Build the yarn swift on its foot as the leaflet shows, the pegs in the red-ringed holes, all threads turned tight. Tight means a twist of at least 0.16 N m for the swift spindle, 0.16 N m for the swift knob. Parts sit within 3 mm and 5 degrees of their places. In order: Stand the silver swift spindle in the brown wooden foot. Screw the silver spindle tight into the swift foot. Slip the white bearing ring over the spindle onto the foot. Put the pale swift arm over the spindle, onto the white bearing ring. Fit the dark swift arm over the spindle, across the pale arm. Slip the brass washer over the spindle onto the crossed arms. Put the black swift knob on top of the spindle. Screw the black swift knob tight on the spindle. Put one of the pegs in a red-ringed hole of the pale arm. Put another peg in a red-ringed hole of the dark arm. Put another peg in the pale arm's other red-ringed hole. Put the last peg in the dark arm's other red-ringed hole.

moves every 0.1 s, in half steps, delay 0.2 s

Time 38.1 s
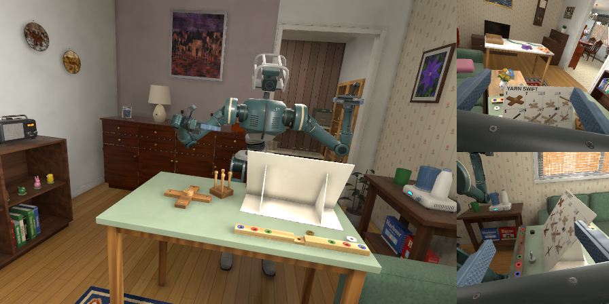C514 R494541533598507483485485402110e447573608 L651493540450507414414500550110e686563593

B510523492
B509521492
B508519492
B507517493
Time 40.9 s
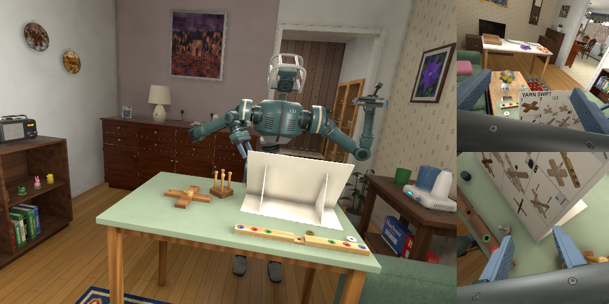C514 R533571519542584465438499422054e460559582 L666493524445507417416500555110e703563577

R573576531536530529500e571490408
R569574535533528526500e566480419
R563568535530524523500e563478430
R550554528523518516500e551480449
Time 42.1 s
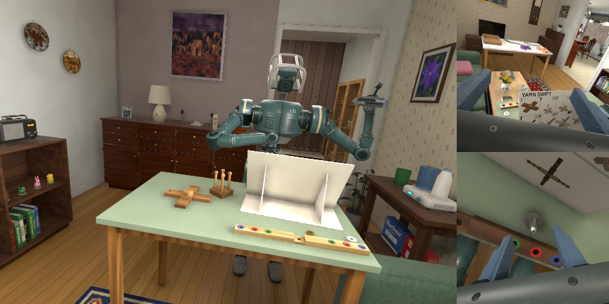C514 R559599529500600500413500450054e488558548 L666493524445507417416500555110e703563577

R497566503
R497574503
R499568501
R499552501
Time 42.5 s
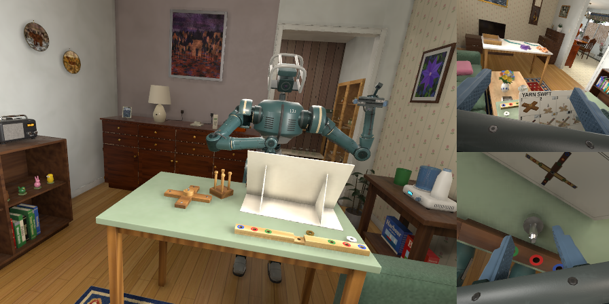C514 R559608530500600500413500450054e487561550 L666493524445507417416500555110e703563577

R500528500
R500510500
hold
hold
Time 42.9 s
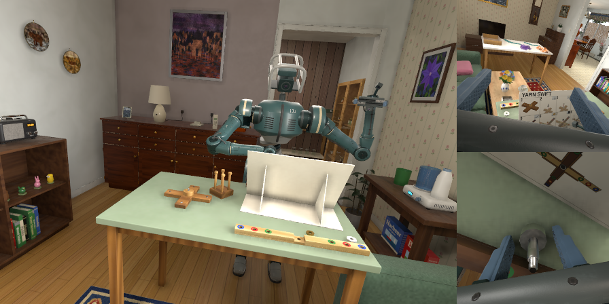C514 R559619530500600500413500450054e487565553 L666493524445507417416500555110e703563577

R500500500500500500460
R500500500500500500460
R500500500500500500460
R500500500500500500460
R500500500500500500465
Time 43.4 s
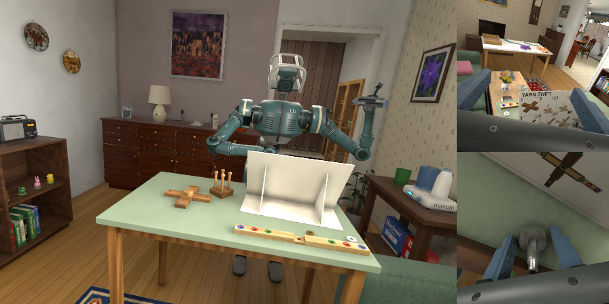C514 R559619530500600500413500450039e487565553 L666493524445507417416500555110e703563577

hold
R500490500
R499472499
R491448497
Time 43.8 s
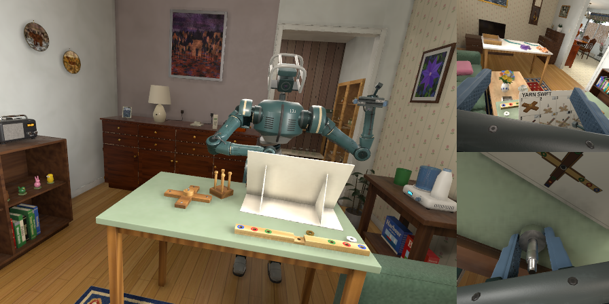C514 R559618530500600500413500450033e487565553 L666493524445507417416500555110e703563577

R480424495500504500500
R469406492501506501500
R460398490501508501500e466440487
R453400488500508500500e453414488
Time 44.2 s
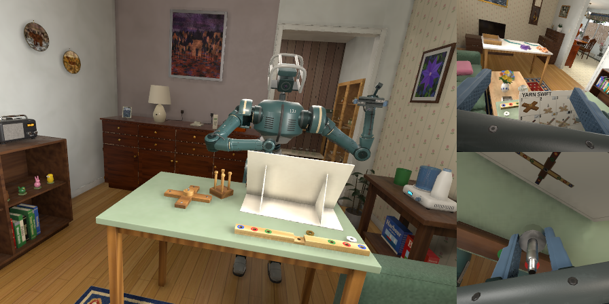C514 R556607529500600500413500452033e485561552 L666493524445507417416500555110e703563577

R443404485500510500500e446406499
R432416479501510501500e448426514
R420432474501510501500
R409454468500510500500
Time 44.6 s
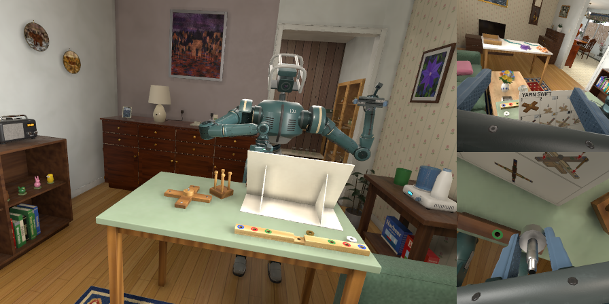C514 R543584526500600500409500458033e474542551 L666493524445507417416500555110e703563577

R399472464500510500500
R394486463500508500500
R393494467500508500500
R392498472500508500500
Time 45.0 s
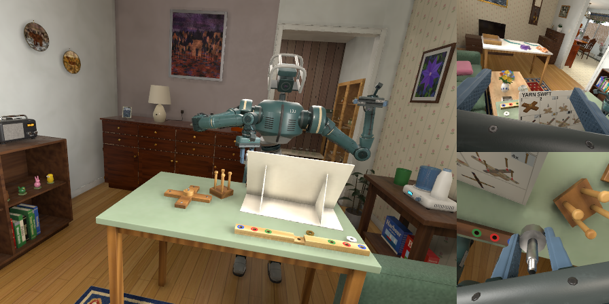C514 R523577519500600500407500464033e463537562 L666493524445507417416500555110e703563577

R390500476500508500500
R391502479499508501500
R391504482499508501500
R393512479499506501500
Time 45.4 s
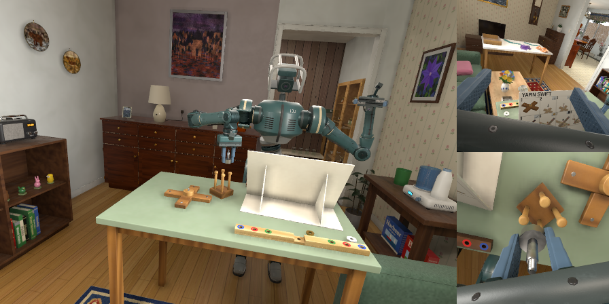C514 R500578514501600500405501470033e455535573 L666493524445507417416500555110e703563577

R397526472500506500500
R406542463501506501500
R415556456500508503500
R429564452499506501500
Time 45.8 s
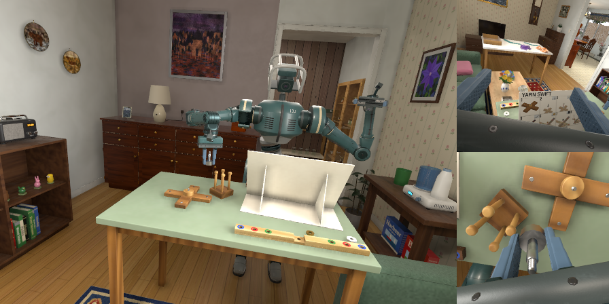C514 R479583509501600501403501474033e453535579 L666493525445507417416500555110e703563577

R442570451499506501500
R458562454
R472550465500502500500
R485530478500502500500
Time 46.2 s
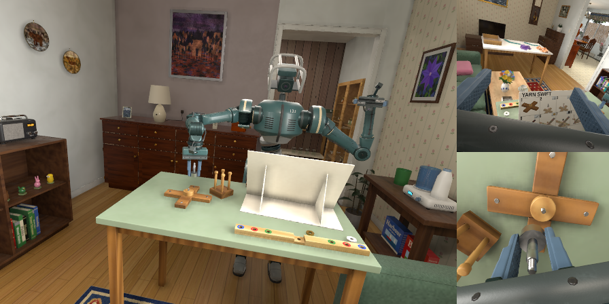C514 R466596499500600501402500478033e456539573 L666493524445507417416500555110e703563577

hold
hold
hold
hold
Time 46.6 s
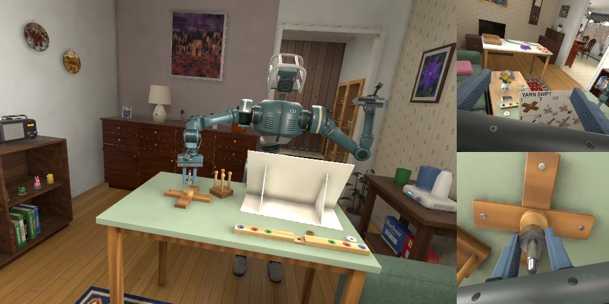C514 R463600496500600501402500479033e458541571 L666493524445507417416500555110e703563577

R499510501
R496522504
R496526504
R499522501
R501512501
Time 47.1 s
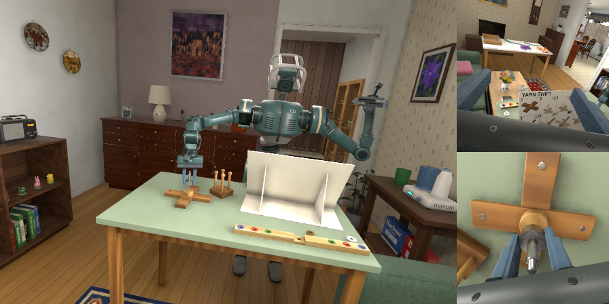C514 R463603497500600501402500479033e458542571 L666493524445507417416500555110e703563577

hold
hold
hold
R500500500
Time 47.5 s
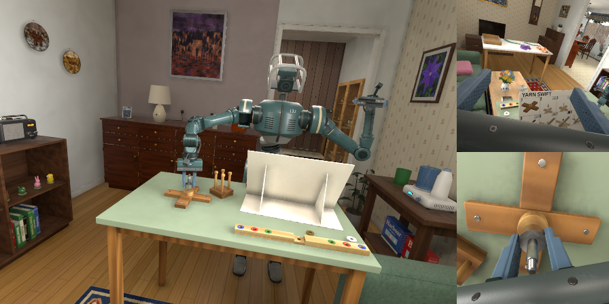C514 R463605497500600501402500479033e458542571 L666493524445507417416500555110e703563577

R500502500
R500504500
R500506500
R500508500
R500508500
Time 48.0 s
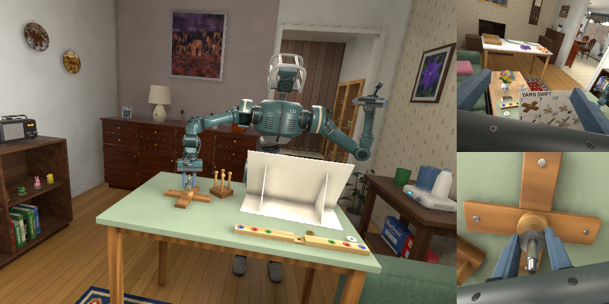C514 R463606497500600501402500479033e458543571 L666493524445507417416500555110e703563577

R500508500
R500506500
R500506500
R500506500
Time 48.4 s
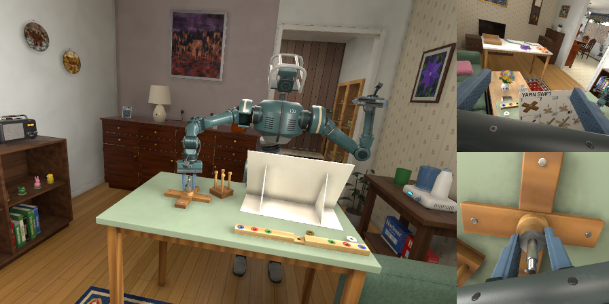C514 R463608497500600501402500479033e458543571 L666493524445507417416500555110e703563577

hold
R499506499
hold
R500500500
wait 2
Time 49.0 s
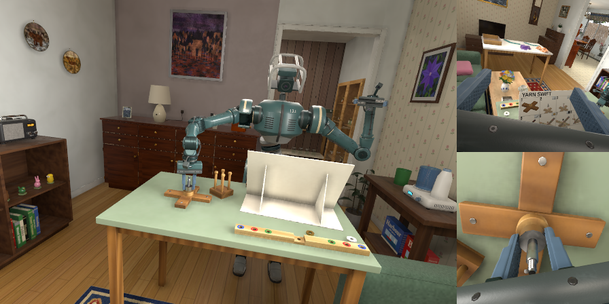C514 R463609497500600501402500479033e459544571 L666493525445507417416500555110e703563577

hold
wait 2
R500500497500542500500
R500500497500582500500
R500502497500602500500
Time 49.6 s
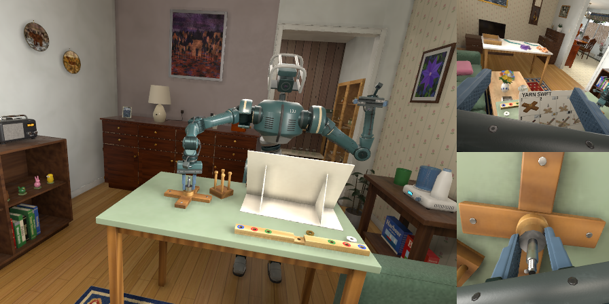C514 R463609497500600501402500481033e459544571 L666493524445507417416500555110e703563577

R499502499500604500500
R499502499500604500500
R499502499500604500500
R499502499500606500500
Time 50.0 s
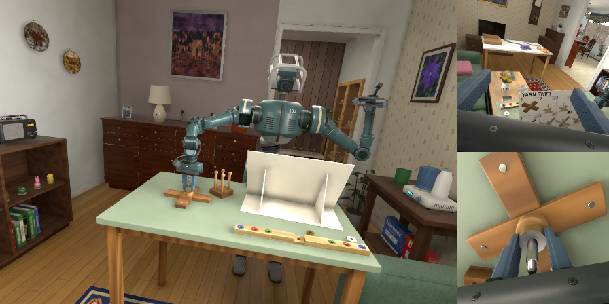C514 R463609497500600501413500550033e459545571 L666493525445507417416500555110e703563577

R499502499500606500500
R497502500500606500500
R497502500501604501500
R497502500501604501500
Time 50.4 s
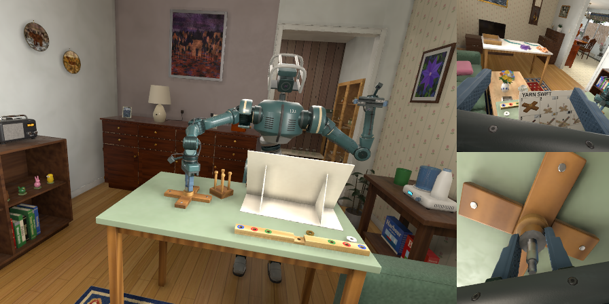C514 R463609497500600500461500592033e459546572 L666493525445507417416500555110e703563577

R497502500501606499500
R499502501501606499500
R497502503503604500500
R497502503503604500500
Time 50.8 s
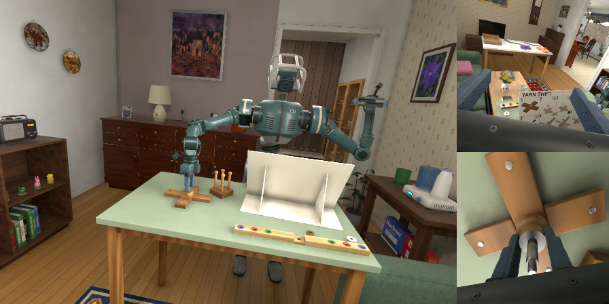C514 R463609497501600499543500591033e459547572 L666493524445507417416500555110e703563577

R497502503503598500500
R497502503503564500500
hold
R499502504501504499500
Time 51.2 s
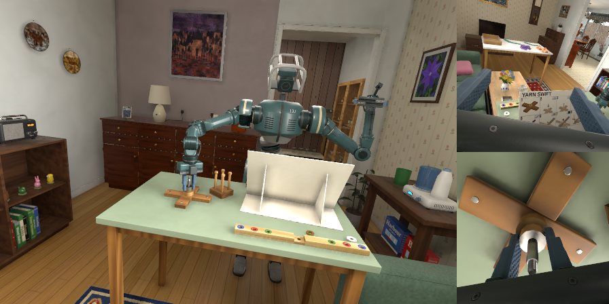C514 R463609497500600499591501542033e460549572 L666493524445507417416500555110e703563577

hold
hold
R500498500500500500500
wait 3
R500500500500500500511
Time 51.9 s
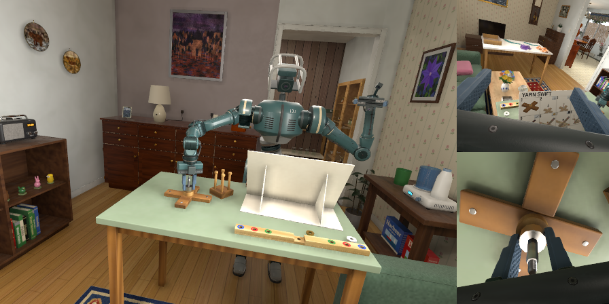C514 R463609497500600499593501537033e460549572 L666493524445507417416500555110e703563577

hold
hold
hold
R500500500500496500500
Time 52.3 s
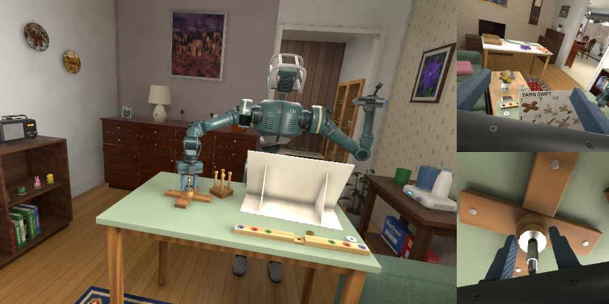C514 R463609497499600499593501537044e460549572 L666493524445507417416500555110e703563577

R500502503501462499500
R499502504501420499500
R497502503500394500500
R500500500500386500500
R501500499500384500500
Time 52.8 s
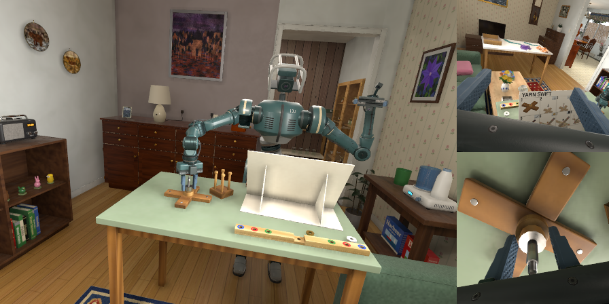C514 R463609497500600500579500561044e460548572 L666493524445507417416500555110e703563577

R500500500500384500500
R500500500499384501500
R500500500499384501500
R500500500500384500500
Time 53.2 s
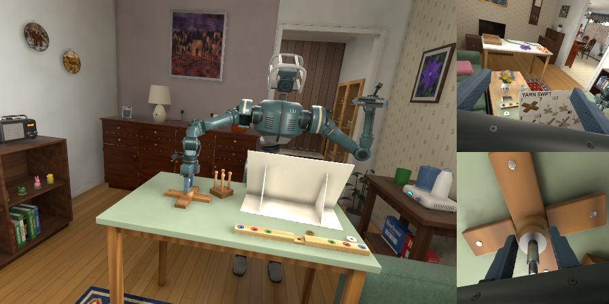C514 R463609497500600500499500600044e459547572 L666493524445507417416500555110e703563577

R500500500500386500500
R500500500499386499500
R500500500499386499500
R500500500500384500500
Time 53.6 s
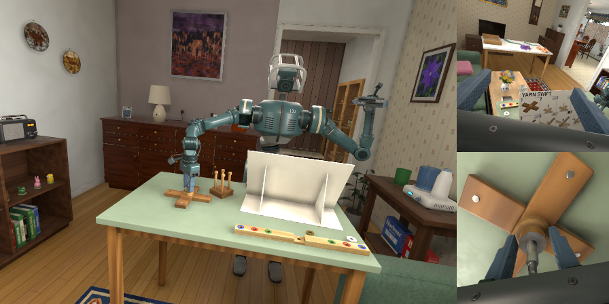C514 R463609497500600500426500568044e459546572 L666493524445507417416500555110e703563577

R500500500500384500500
R500500500500384500500
R500498500500386500500
R500500500500386500500
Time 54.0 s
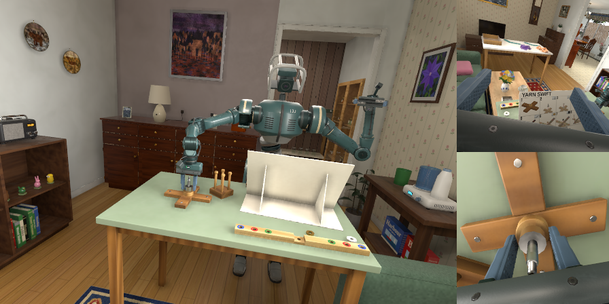C514 R463609497500600500400500492044e459545571 L666493524445507417416500555110e703563577

R500500500499386499500
R500500500499384499500
R500500500497384500500
R500500500499384501500
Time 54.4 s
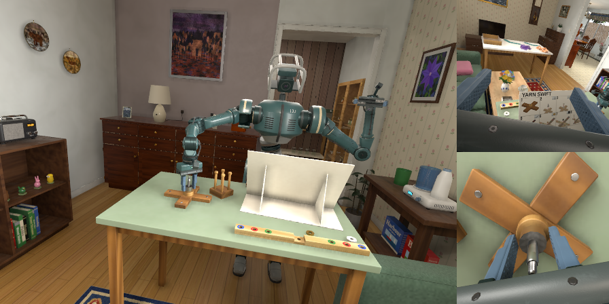C514 R463609497500600500438501422044e459544571 L666493524445507417416500555110e703563577

R500500500500386500500
R501500499500386500500
R500500500500386500500
R500500500500384500500
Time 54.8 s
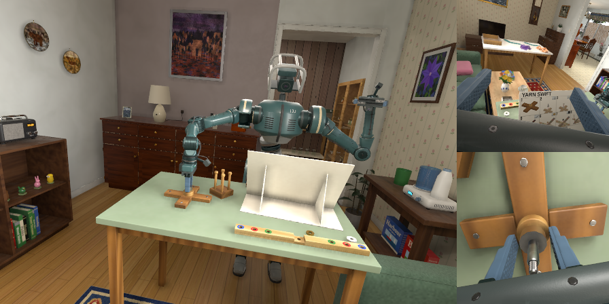C514 R463609497500600500515500401044e458543571 L666493524445507417416500555110e703563577

R499500501500384500500
R500500500500384500500
R500500500500388500500
R501500499500422500500
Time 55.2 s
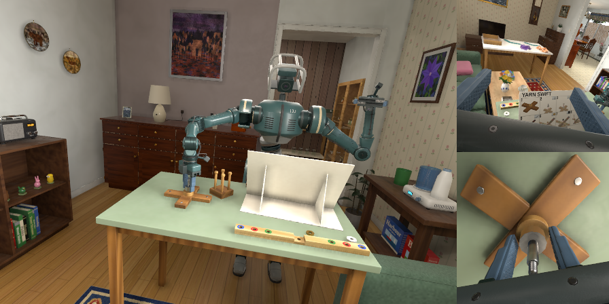C514 R463609497500600500577500436044e458542571 L666493524445507417416500555110e703563577

R500500500500466500500
hold
hold
R500500500500500500460
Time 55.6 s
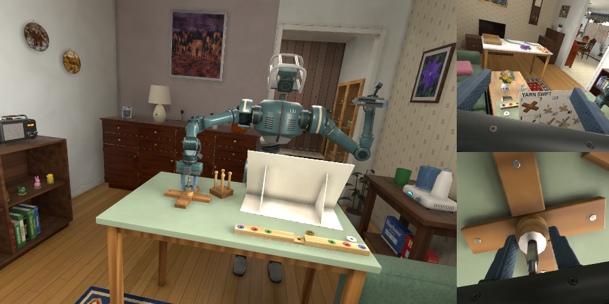C514 R463609497500600501599500487044e458542571 L666493524445507417416500555110e703563577

R500500500500500500460
R500500500500500500460
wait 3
R500500500500500500460
hold
R500500500500504500500
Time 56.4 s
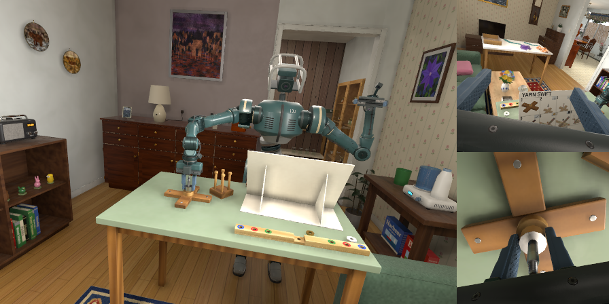C514 R463609497500600501599500487034e458542571 L666493524445507417416500555110e703563577

R500500500500538500500
R500500500500580500500
R500500500500606500500
R500500500500614500500
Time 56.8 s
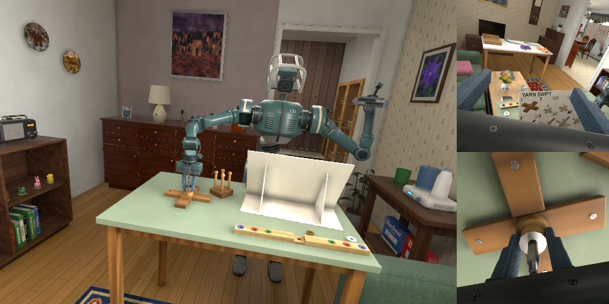C514 R463609497500600500595500469033e458542571 L666493524445507417416500555110e703563577

R500500500500616500500
R500500500500616500500e499496501
R500500500500616500500
R500500500500616500500
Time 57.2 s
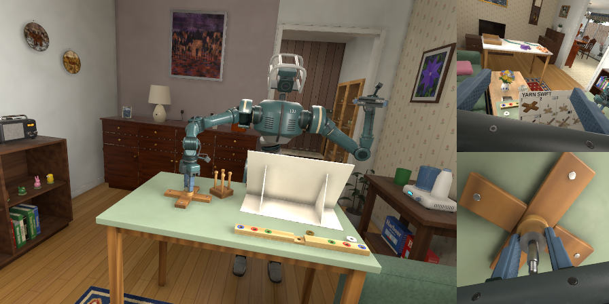C514 R463609497500600500543500410033e458543571 L666493524445507417416500555110e703563577

R500500500501614499500
R500500500501614499500
R500500500501616499500
R500500500501616499500
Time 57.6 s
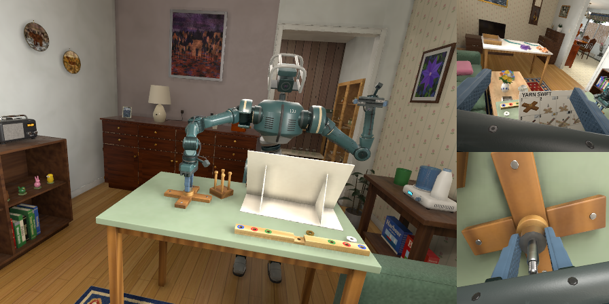C514 R463609497500600500464500407033e458543571 L666493524445507417416500555110e703563577

R500500500501616499500
R500500500501616499500
R500500500501616499500
R500500500501614499500
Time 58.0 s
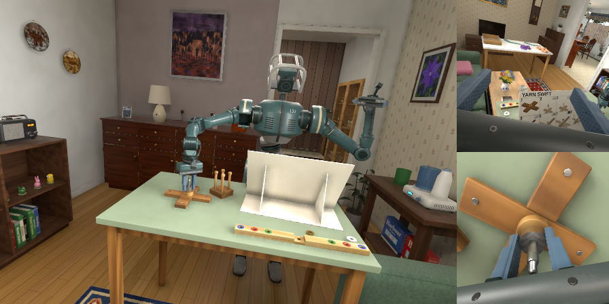C514 R463609497500600500407500464033e459544571 L666493524445507417416500555110e703563577

R500500500501614499500
R500500500501616499500
R500500500501616499500
R500500500501616499500
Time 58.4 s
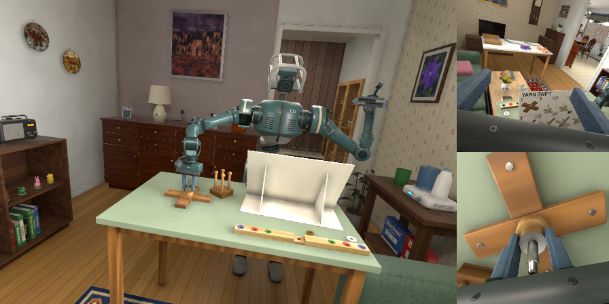C514 R463609497499600500406499534033e459545571 L666493524445507417416500555110e703563577

R500500500501616499500
R500500500500616500500
R500500500500614500500
R500500500500612500500
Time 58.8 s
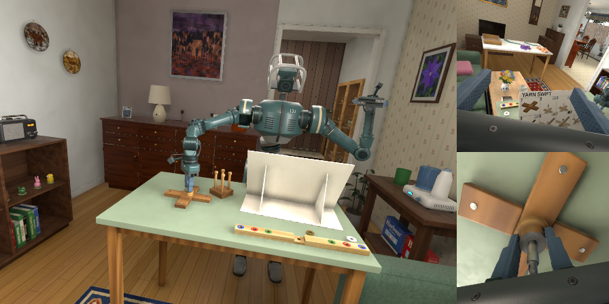C514 R463609497500600500471499596033e459547571 L666493524445507417416500555110e703563577

R500500500500590500500
R500500500500562500500
R500500500500544500500
R500500500500538500500
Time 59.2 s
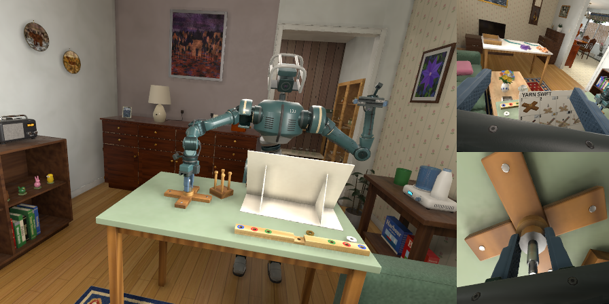C514 R463609497500600500540500592033e460548572 L666493524445507417416500555110e703563577

R500500500500538500500
R500500500500540500500
R500500500500562500500
R500500500500588500500
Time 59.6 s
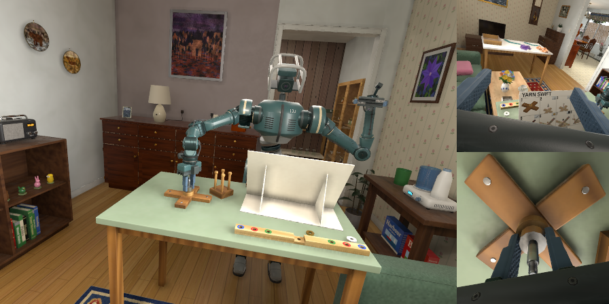C514 R463609497500600500564500577033e460549572 L666493524445507417416500555110e703563577

R500500500500572500500
R500500500500534500500
hold
hold
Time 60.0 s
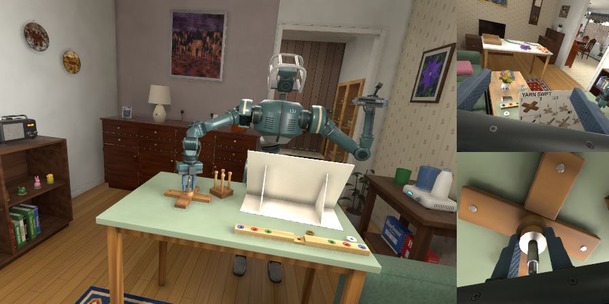C514 R463609497500600500591500541033e460549572 L666493524445507417416500555110e703563577

R500500500500500500511
hold
hold
hold
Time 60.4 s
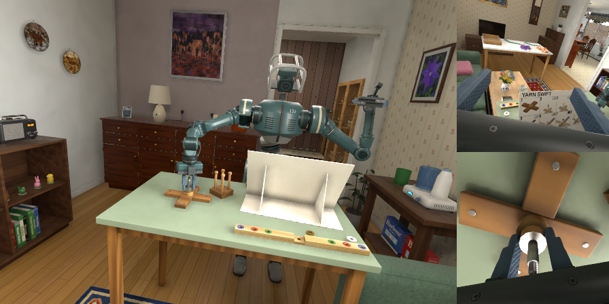C514 R463609497500600500593500538041e460550572 L666493524445507417416500555110e703563577

R500500500500496500500
R500500500500464500500
R500500500500420500500
R500500500500392500500
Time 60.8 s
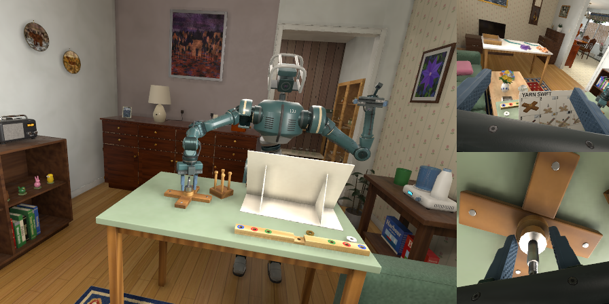C514 R463609497500600500591500541044e460549572 L666493524445507417416500555110e703563577

R500500500500386500500
R500500500500386500500
R500500500500384500500
R500500500499384499500
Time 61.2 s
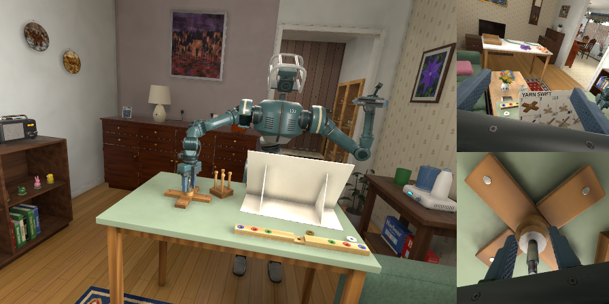C514 R463609497500600500539500592044e460548572 L666493524445507417416500555110e703563577

R500500500499384499500
R500500500500386500500
R500500500499386501500
R500500500500384500500
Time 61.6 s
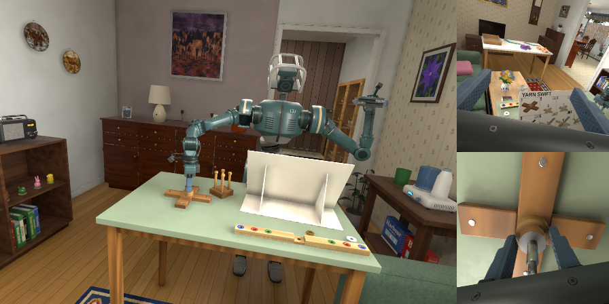C514 R463609497500600500469500595044e459547572 L666493524445507417416500555110e703563577

R500500500499384499500
R500500500499386499500
R500500500499386501500
R500498500499384501500
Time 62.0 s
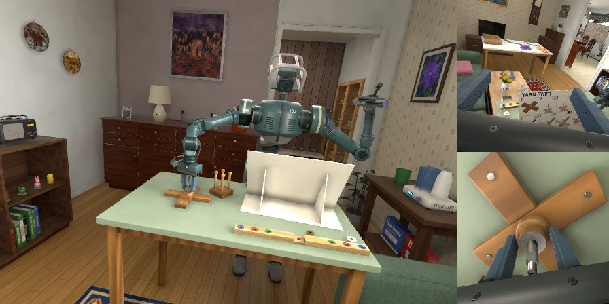C514 R463609497500600500405500532044e459546572 L666493524445507417416500555110e703563577

R500500500500384500500
R500500500500386500500
R500500500500386500500
R500500500500384500500
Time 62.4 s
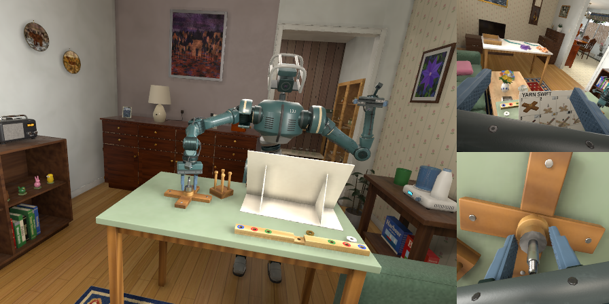C514 R463609497500600500412500453044e459545571 L666493524445507417416500555110e703563577

R500500500500384500500
R500500500500386500500
R500500500500386500500
R499500499499384499500
